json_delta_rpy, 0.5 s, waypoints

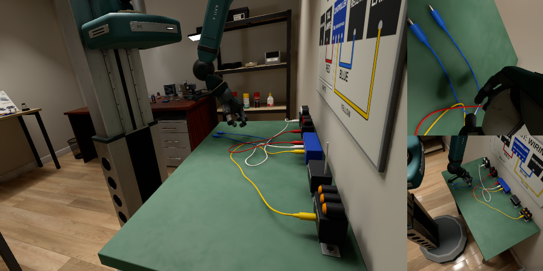R 390 126 64, 47 -40 -79, 21 92 -33, 11, tips 18 28 106, 18 66 107, 6 43 74. Base. Camera 716 -506 298, -58 75 -33, 81 57 -12

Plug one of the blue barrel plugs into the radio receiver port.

{"arm": {"position": {"x": -139.1, "y": 18.1, "z": -31.4}, "rotation": {"roll": 20.4, "pitch": 1.7, "yaw": -7.3}, "thumb": {"thumb_x": 0.8, "thumb_y": 0.0, "thumb_z": 0.8}, "index": {"index_x": 0.2, "index_y": 0.3, "index_z": 0.1}, "middle": {"middle_x": 0.0, "middle_y": 0.1, "middle_z": 0.2}}}
